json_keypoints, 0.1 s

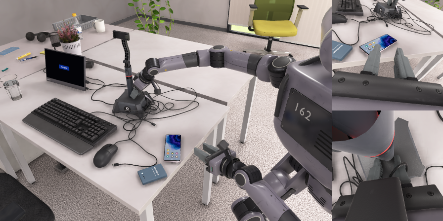R 500 -695 84, 36 -43 -83, -76 -66 1, 27. L 373 -208 99, 26 -94 -22, -96 -27 0, 30. Camera 692 398 752, -25 -78 -58, -95 33 -3
{"right": {"points": [456.9, -643.7, 183.7, 517.6, -679.5, 83.8, 482.2, -710.2, 84.3]}, "left": {"points": [342.3, -95.6, 125.9, 349.0, -215.1, 99.0, 397.6, -201.7, 98.8]}}

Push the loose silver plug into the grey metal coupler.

{"right": {"points": [457.9, -676.3, 178.8, 522.1, -717.0, 83.2, 487.7, -747.3, 84.0]}, "left": {"points": [342.4, -95.6, 126.0, 348.9, -215.0, 99.1, 397.6, -201.7, 99.0]}}
